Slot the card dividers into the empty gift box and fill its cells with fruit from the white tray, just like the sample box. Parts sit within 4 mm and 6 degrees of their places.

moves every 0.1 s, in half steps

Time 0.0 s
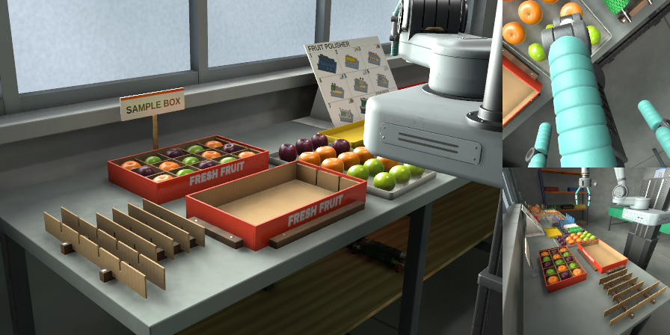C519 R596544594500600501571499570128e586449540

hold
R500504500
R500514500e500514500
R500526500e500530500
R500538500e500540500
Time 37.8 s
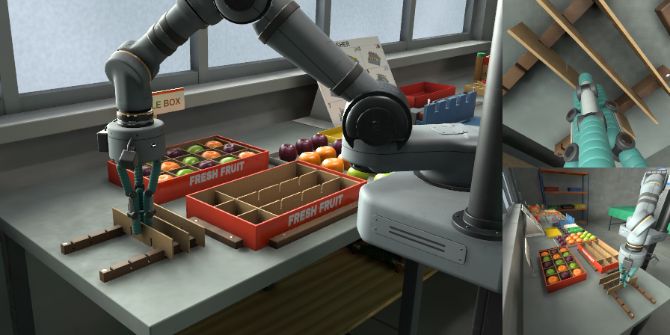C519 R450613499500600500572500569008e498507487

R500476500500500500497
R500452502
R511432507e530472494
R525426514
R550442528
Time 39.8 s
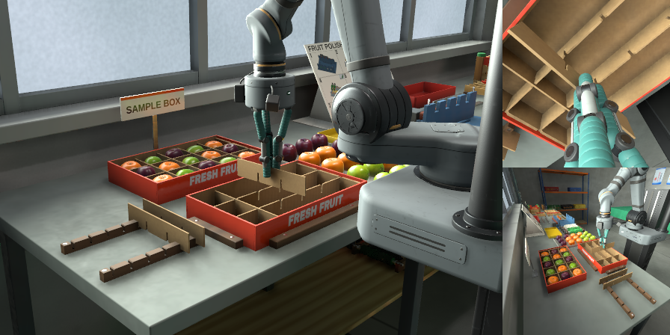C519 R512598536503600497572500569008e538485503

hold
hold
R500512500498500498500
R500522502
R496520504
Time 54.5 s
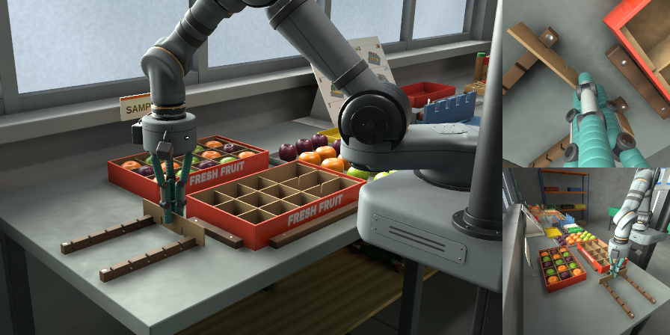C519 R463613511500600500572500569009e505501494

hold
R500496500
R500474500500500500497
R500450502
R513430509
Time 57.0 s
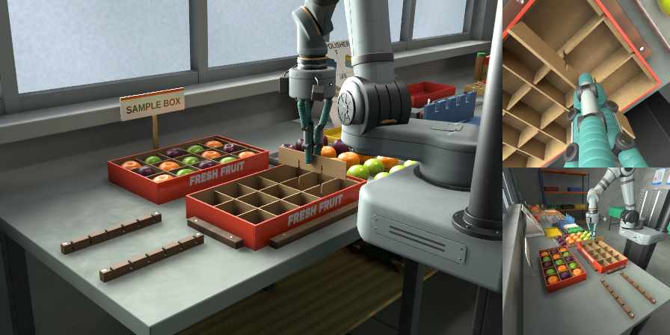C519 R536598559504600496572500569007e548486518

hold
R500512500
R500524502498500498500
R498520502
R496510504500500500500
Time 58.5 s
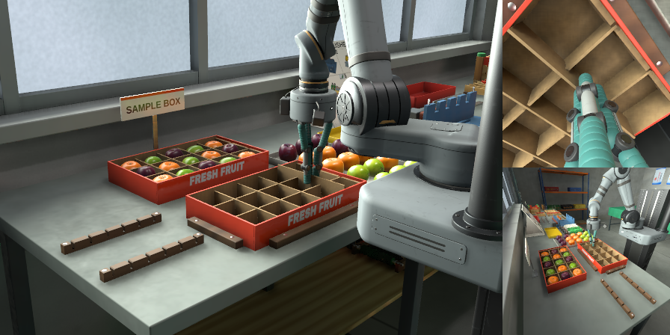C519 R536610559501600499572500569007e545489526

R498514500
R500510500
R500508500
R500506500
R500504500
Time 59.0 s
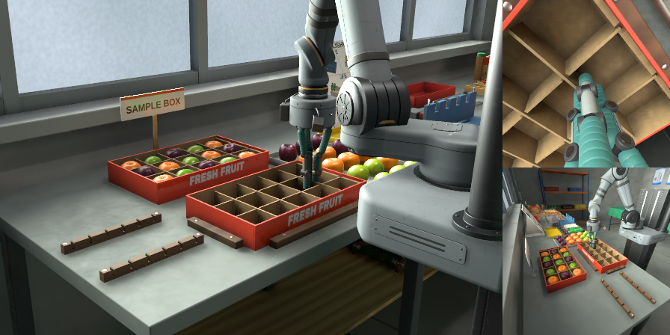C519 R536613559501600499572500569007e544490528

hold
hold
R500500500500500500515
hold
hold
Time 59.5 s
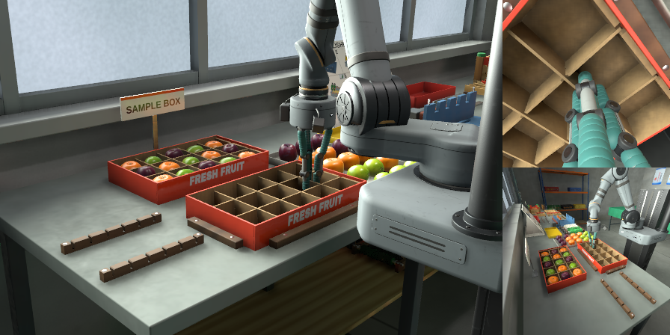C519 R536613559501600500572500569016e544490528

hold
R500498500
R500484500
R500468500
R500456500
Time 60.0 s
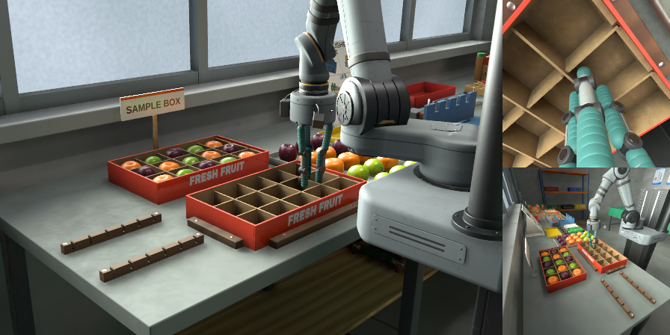C519 R536611559501600500572500569023e545488525

R500452500
R500454500
R500462500
R500480500
R500494502
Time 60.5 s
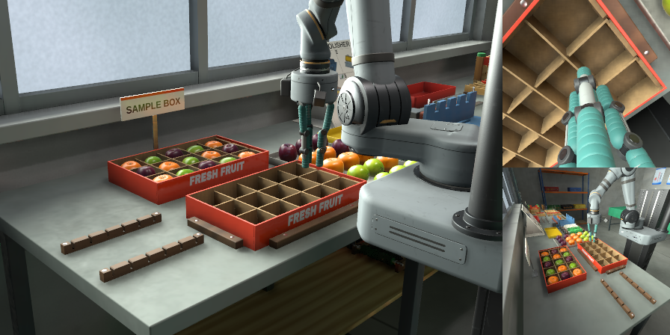C519 R536599559501600500572500569023e548485517

hold
R500500500
B500499500
B500491500
B500476500
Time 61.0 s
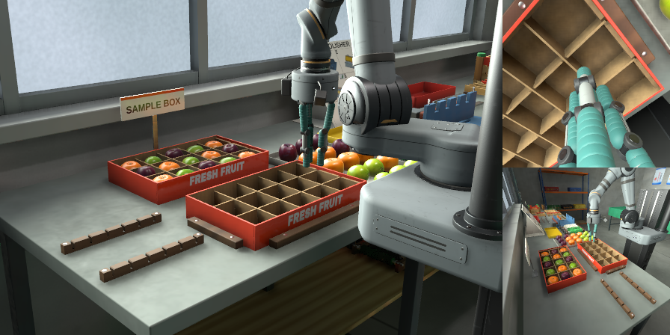C519 R537599560501600500572499569023e549485518

B499461500
B499451500
B500450500
B500458500
B499471500
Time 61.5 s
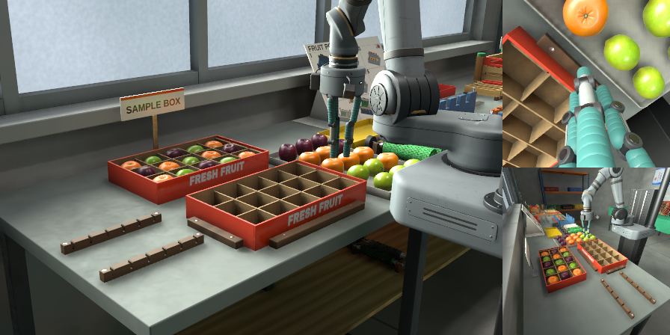C519 R555599578500600499572500569023e566485535

hold
hold
hold
hold
hold
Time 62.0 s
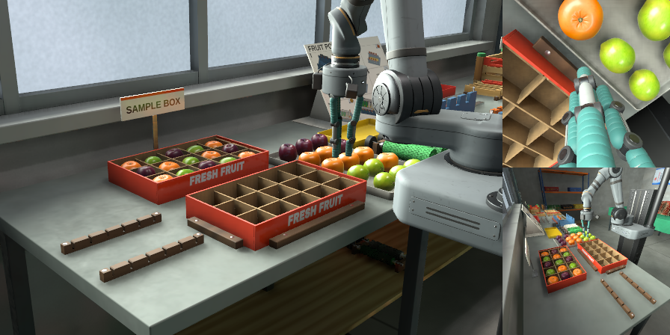C519 R555599578501600500572500569023e568485536

hold
hold
R488500523500496500540
R476500550500494500540
R464502571500492500540
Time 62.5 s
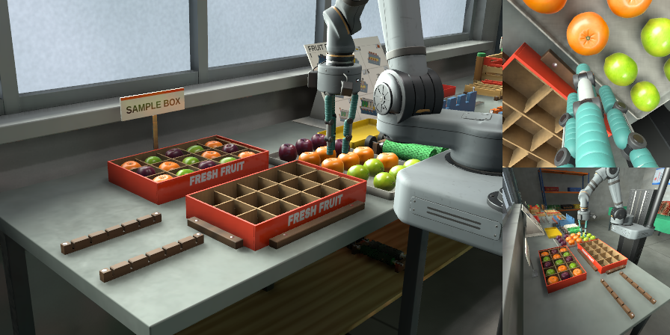C519 R553599583501600500570500571030e567487541

R457502584500488502535
R455506586500488502500
R458512582502490502500
R465514567502490502500
R474512550502492502500
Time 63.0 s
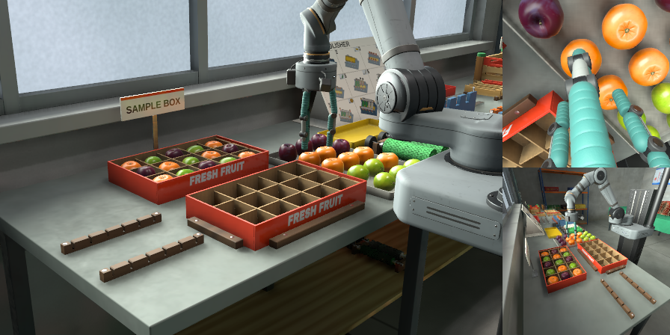C519 R542602605501600499562500578065e561495559

R486508527
hold
hold
R500498500
hold
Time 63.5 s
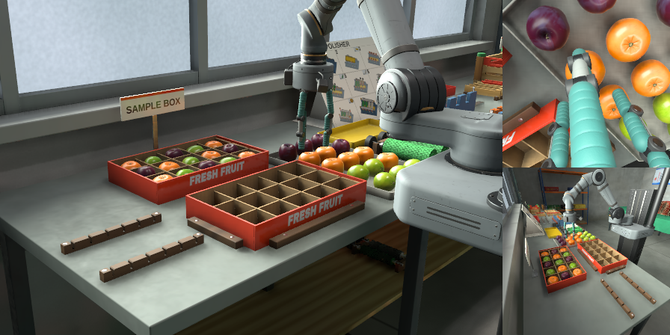C519 R540602608500600500562500579065e560497562

R500504500
R500526500
R500548500
R500552502
R500544500
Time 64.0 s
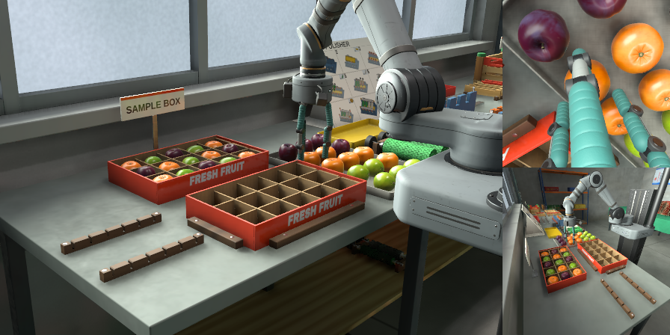C519 R540612608500600500562500579065e558500565

R500524500
R500506500
hold
R500500500500500500486
hold
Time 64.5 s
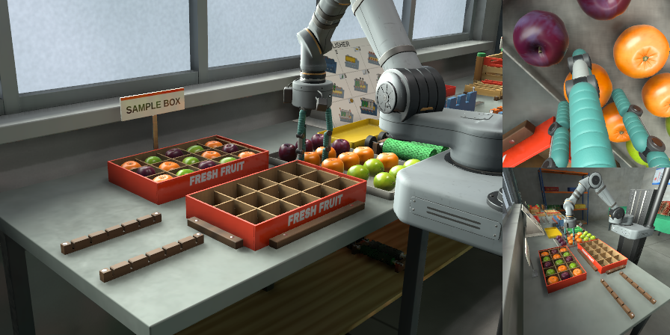C519 R540614608500600500562500579061e557501566

hold
hold
R500496500
R500470500
R502442494
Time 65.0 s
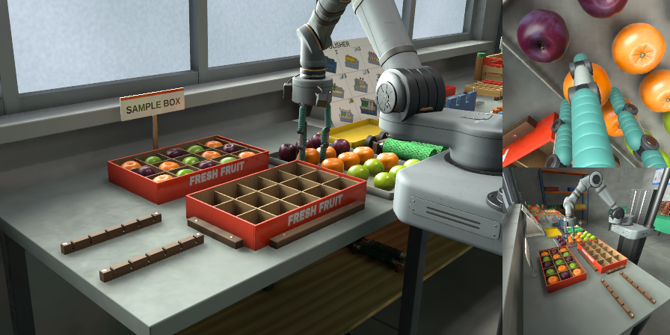C519 R540609608500600500562500579053e558500565

R509430467500494500500
R517438434500490500500
R521462408500488500500
R522484394498488500500
R523498388498486498500
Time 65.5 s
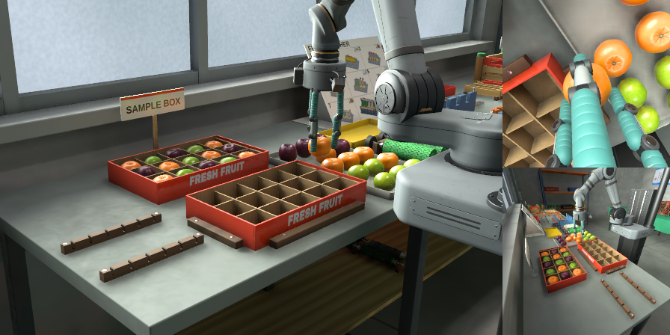C519 R545598587499600501554500584053e564488546

R525500390498486498500
R525500392498488498500
R524502398498488498500
R521506408498490498500e508492423
R518510420498490500500e499496432
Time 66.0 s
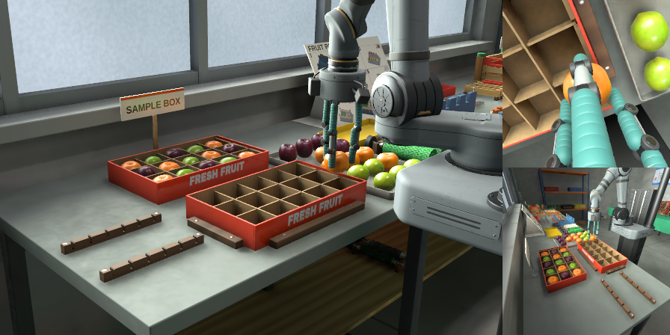C519 R551599560499600501544500590053e569483523

R513522437498492500500e491500459
R511532457498494498500e481504487
R506536479e477510508
R501532492e481510518
R500518498
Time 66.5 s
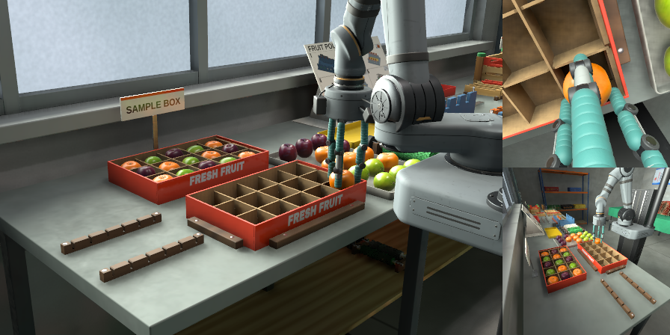C519 R552607552500600500541500591053e565484520

R500506500
hold
hold
R498500502
R498500504
hold
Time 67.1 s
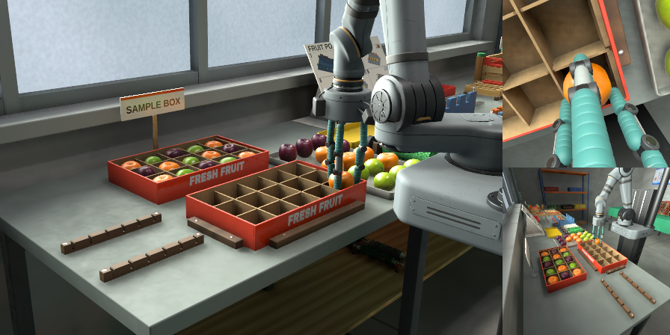C519 R552607552500600500541500591053e564485521

R500500500500500500504
hold
hold
hold
R500496502
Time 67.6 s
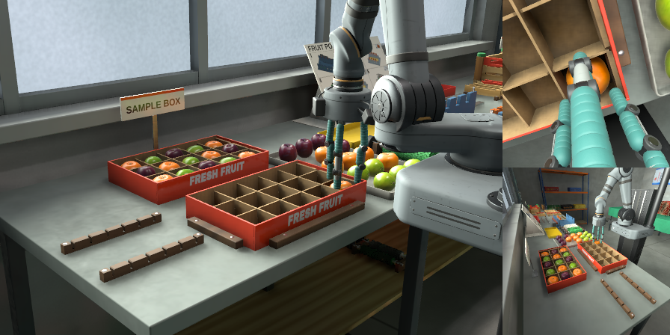C519 R552607552500600500541500591057e564485521

R501474508e506498473
R500454520500500500508e509496465
R502458554500498500500e504500504
R503474590500494500500
R503490614
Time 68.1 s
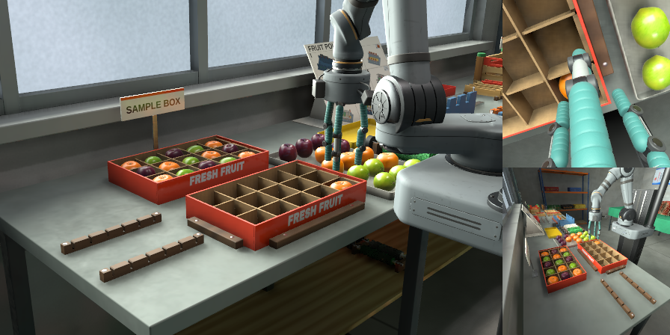C519 R553599563500600500539500592065e565485521

R501500614500496500500
R503508608502494500500
R502512600502494500500
R503516582
R501516562502498502500
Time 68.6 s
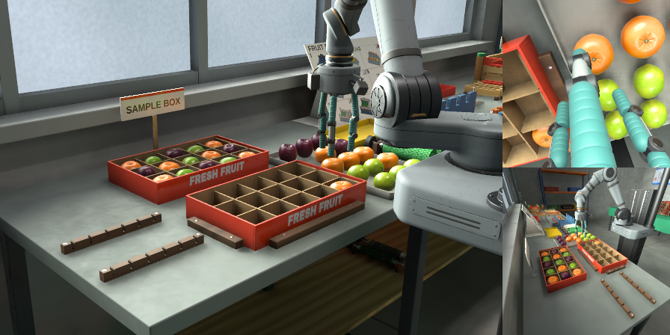C519 R554601591501600499535501594065e564492545

R501508534
hold
hold
R500500500
R500506502
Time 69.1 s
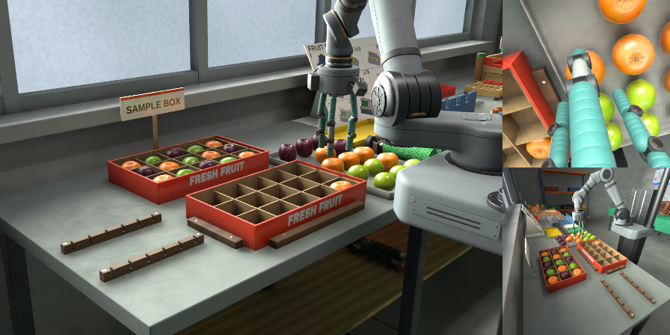C519 R554602595500600500535500594065e564493549

R500526500
R500548498
R500552498
R500544498
R500524500
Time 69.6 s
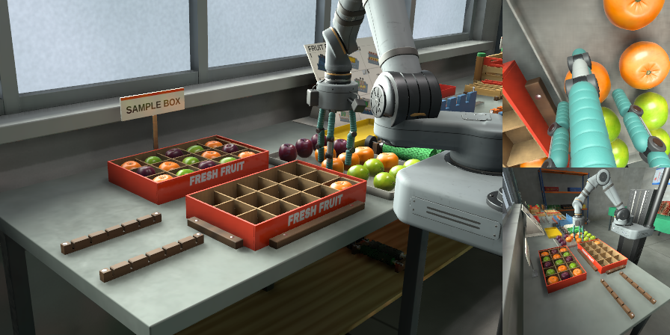C519 R554613595500600500535500594065e562497554

hold
hold
R500500500500500500486
R500500500
hold
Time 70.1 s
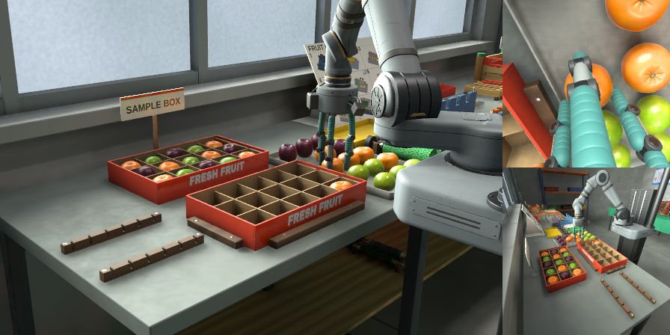C519 R554614595500600500535500594055e562498554

hold
R500494500
R500468500
R498442498500502500497
R489438491500514500500
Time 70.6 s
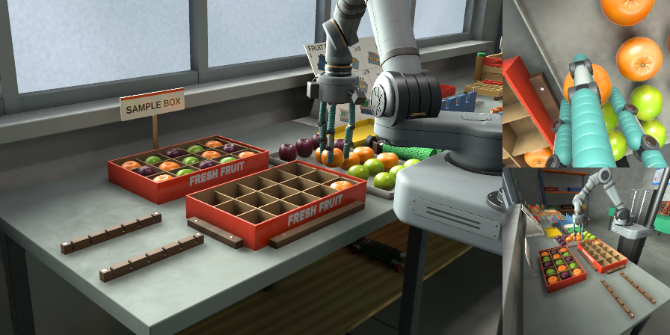C519 R554605595500600500537500593053e563494551

R479450484500528500500
R468466475500538498500
R461480469500540498500
R457490465500538500500
R455496466500538500500
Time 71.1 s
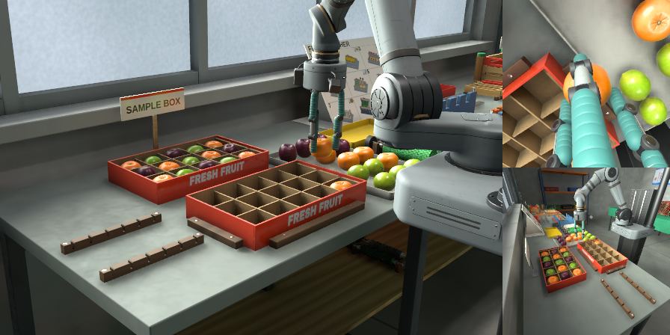C519 R544598587500600501566499575053e560491541

R457498465498538500500
R455500466498538500500
R457504465500538500500
R457510465500538500500
R466522471500534500500
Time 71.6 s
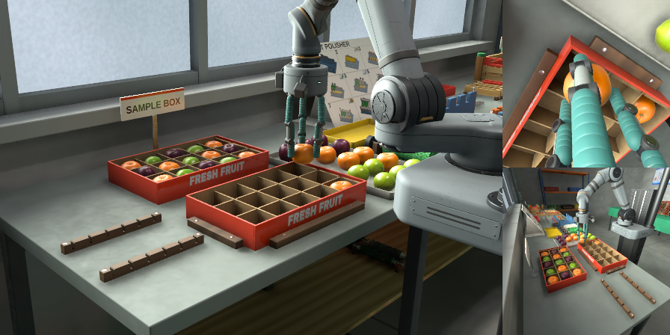C519 R532600578500600500588500547053e554492535

R472532480500528502500
R485536489500516502500
R496532496
R500518500
hold
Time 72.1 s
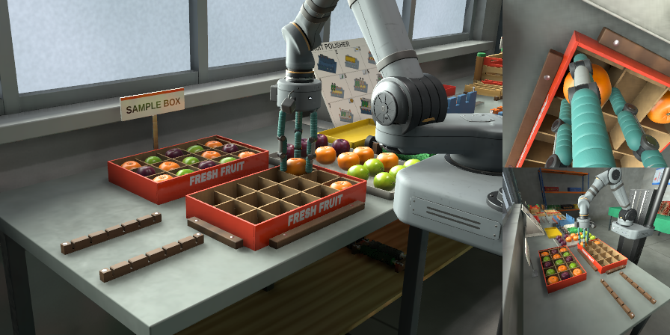C519 R529607576500600500592500538053e551495536

R502500500500500500500
hold
R500500500500500500504
hold
hold
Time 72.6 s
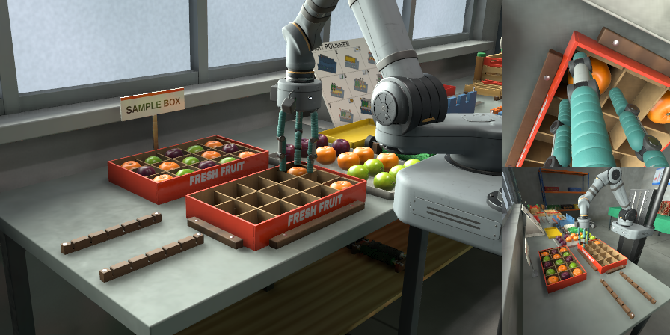C519 R529607576500600500593500538057e551495536

hold
R500496500
R502476506
R505458518500502500500
R514460547500504500503
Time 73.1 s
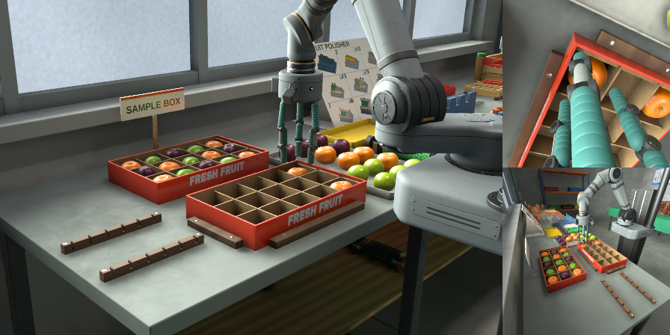C519 R530601579500600500593500537057e552493535

R524474578500504500500
R530488598500506500500
R530498602500506500500
R530500602500506500500
R530500600500506500500
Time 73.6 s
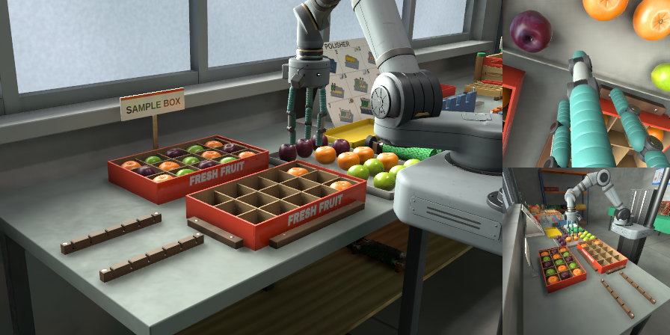C519 R538599605500600500595500532060e556498553

R532500602500506500500e516536575
R530502602502506502500e516542575
R530502602502506502500
R530504600502506502500
R530508596502504500500
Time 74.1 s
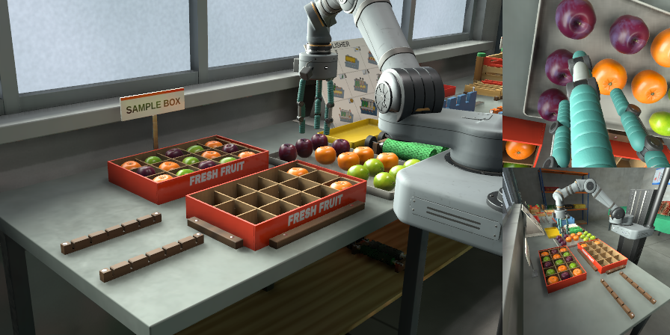C519 R547599632500600499596500527060e561509575

R525514586502504500500
R520514571502504502500
R516514555
R508508529
R501502510
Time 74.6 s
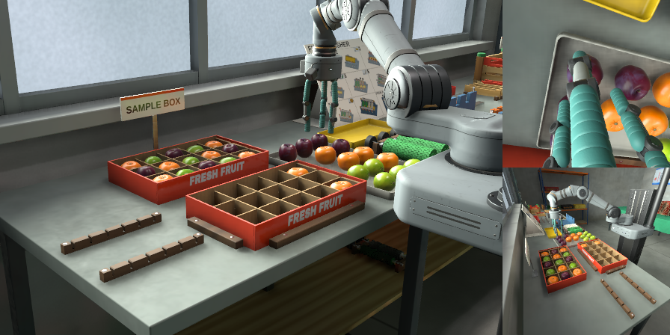C519 R552603646500600499597500525060e566520589

hold
hold
R502524500
R502546500
R500550500
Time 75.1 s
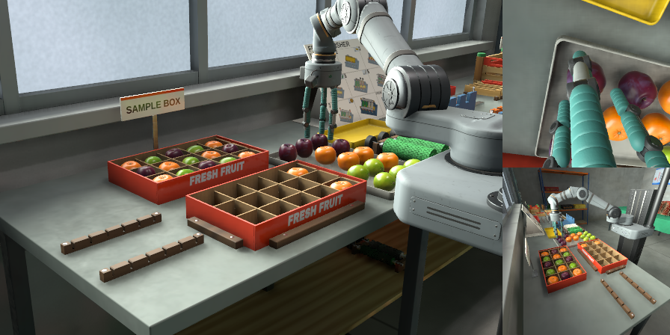C519 R552609646500600500597500525060e565521590

R500540502
R500524502
hold
hold
R500498498500502500485
